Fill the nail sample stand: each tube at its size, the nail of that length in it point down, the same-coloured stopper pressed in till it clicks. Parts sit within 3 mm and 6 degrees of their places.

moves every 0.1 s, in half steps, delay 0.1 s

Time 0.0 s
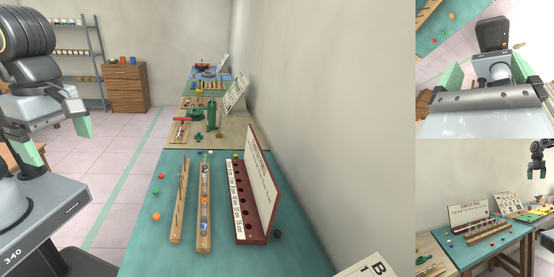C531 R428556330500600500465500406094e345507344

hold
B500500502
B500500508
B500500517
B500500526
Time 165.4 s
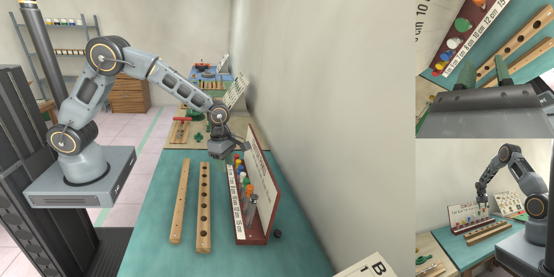C531 R515609385517598487438501421039e432521393

R472484454498536499500
R471482451498536499500
R470482453498536499500
R470482453498536499500
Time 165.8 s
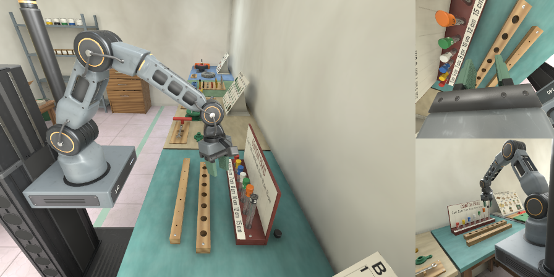C531 R509606375514597482419501441039e427518391

R467482449498536499500
R464480446498536499500
R463480443497534501500
R460480440497534501500
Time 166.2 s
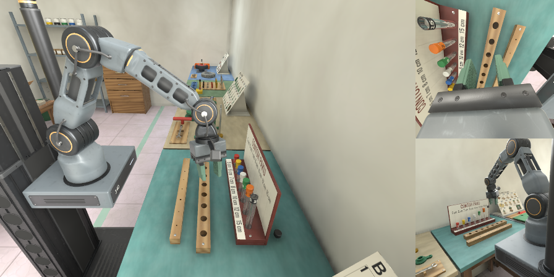C531 R502601364509597478406501465039e422516388

R459484437497532501500
R467492449498524499500
R477502467498514499500
R490504483
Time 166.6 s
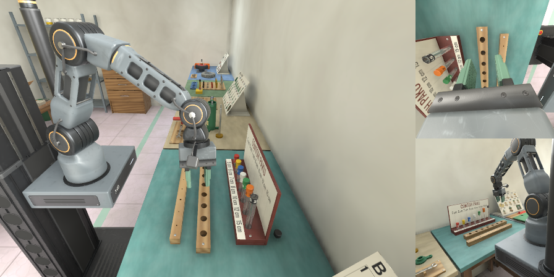C531 R494598351504597475401501487039e418514385

R498502495500502500500
hold
hold
R500498500
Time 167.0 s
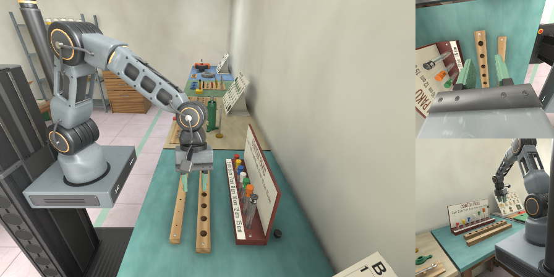C531 R492599349503597475400501490039e418514385

R500488500e500490500
R500474500e500474500
R500460500e500462500
R500456500e500458500
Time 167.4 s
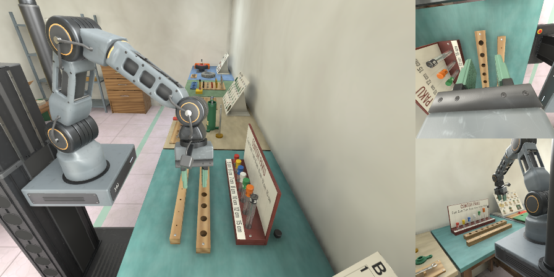C531 R492595349503597475400501490039e418511385

R500460500e502458501
R500472500e503468499
hold
hold
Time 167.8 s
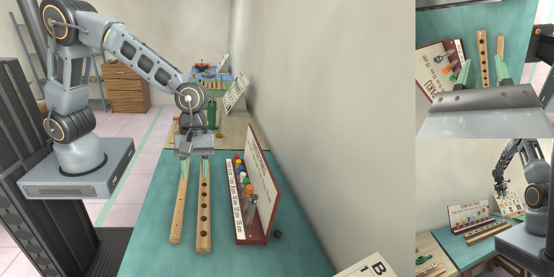C531 R492587349503597475400501490039e418503385

hold
hold
hold
B502500500
B511500500
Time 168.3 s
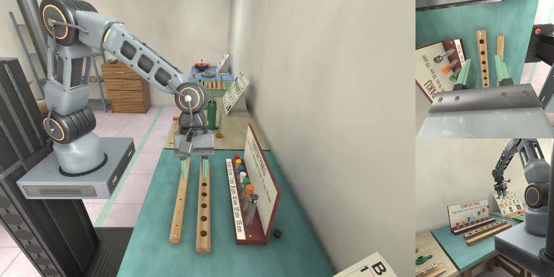C531 R492587349503597475400501490039e418503385

B525500500
B539500500
B550500500
B555500500
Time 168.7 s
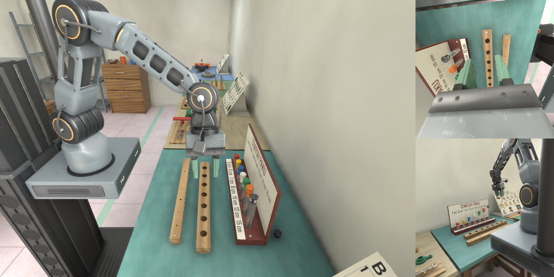C531 R499587349503597475400501490039e428503385

B555500500
B549500500
B539500500
B525500500
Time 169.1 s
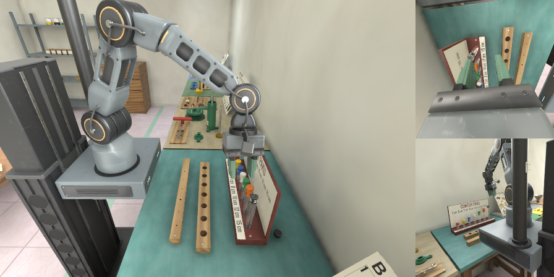C531 R526588350503597475400500490039e451503385

hold
B502500500
hold
B502500500
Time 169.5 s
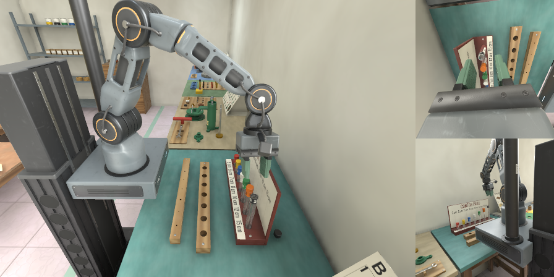C531 R532587350503597475400501490039e457503386

B503500500
B504500500
B505500500
B506500500
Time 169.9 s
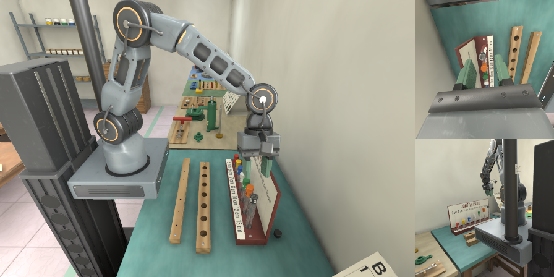C531 R533587350503597475400501490039e459503386

B507500500
B508500500
B508500500
B508500500
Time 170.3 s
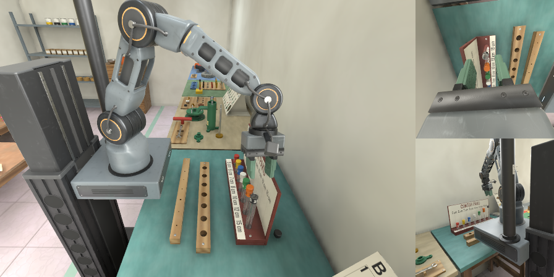C531 R536587350503597475400501490039e462503386

B509500500
B510500500
B510500500
B510500500
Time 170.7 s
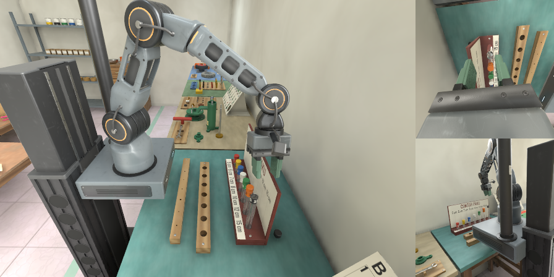C531 R540587350503597475400501490039e465503386

B511500500
B511500500
B511500500
B510500500
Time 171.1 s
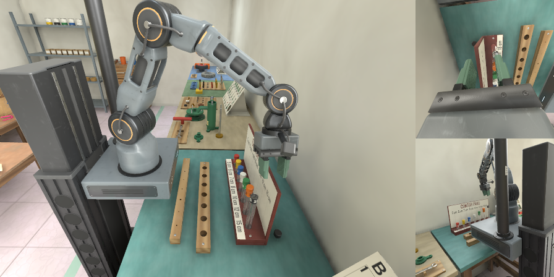C531 R545587350503597475400501490039e470503386

B510500500
B511500500
B511500500
B510500500
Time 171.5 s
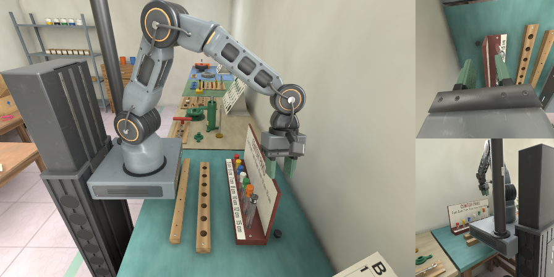C531 R548587350503597475400501490039e475503386

B509500500
B509500500
B508500500
B508500500
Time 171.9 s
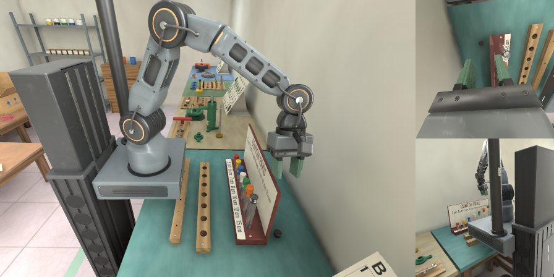C531 R553587350503597475400501490039e479503386

B507500500
B506500500
B505500500
B505500500
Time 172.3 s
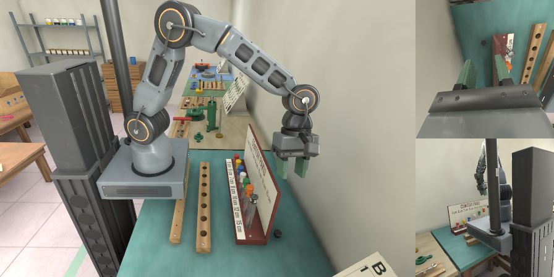C531 R556587350503597475400501490039e482503386

B504500500
B503500500
hold
B501500500
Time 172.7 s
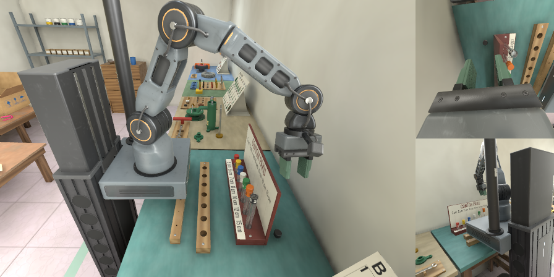C531 R558587350503597475400501490039e484503386

hold
hold
hold
hold
